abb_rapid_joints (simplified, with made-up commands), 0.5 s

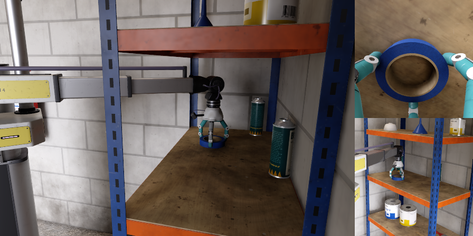R joints -75 228 228 0 -90 -60, 276 870 23, 0 1 -100, -71 71 0, 103, tips 0 -63 147, 51 28 147, -51 28 147. Torso joints 737. Camera 1119 204 361, -85 49 -22, 50 87 0
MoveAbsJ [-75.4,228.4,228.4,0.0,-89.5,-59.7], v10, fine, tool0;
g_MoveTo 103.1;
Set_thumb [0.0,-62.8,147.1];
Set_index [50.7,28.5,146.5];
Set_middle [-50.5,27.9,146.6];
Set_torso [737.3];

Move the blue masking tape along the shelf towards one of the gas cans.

MoveAbsJ [-75.4,228.7,228.7,0.1,-89.5,-59.8], v50, fine, tool0;
g_MoveTo 88.1;
Set_thumb [0.0,-41.0,146.8];
Set_index [21.0,12.6,142.5];
Set_middle [-20.7,12.1,142.6];
Set_torso [757.0];
